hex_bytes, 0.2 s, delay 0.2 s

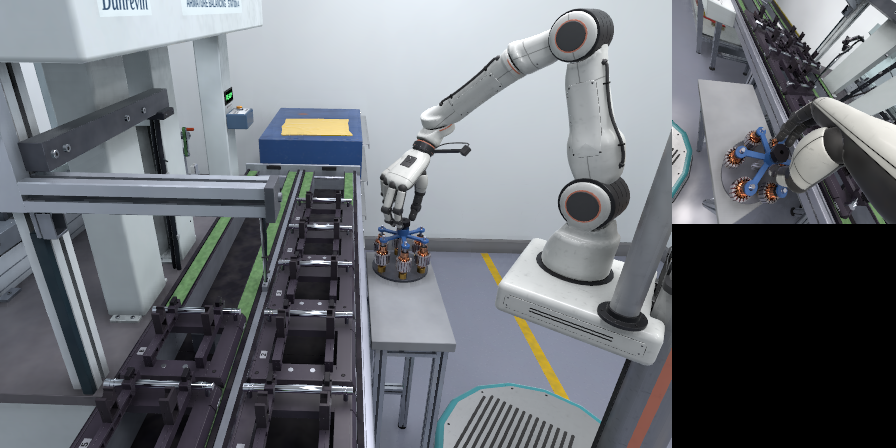R 206 546 1148, -1 100 1, -75 0 -66, 48, tips 21 32 176, 34 101 178, 9 101 178, -14 57 91, -31 56 81. Base. Camera 1494, 0 44 90, 100 -1 0

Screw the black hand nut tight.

7FA7FB8027F680525DA7380080080080080080080080080080080080080980180F800800800
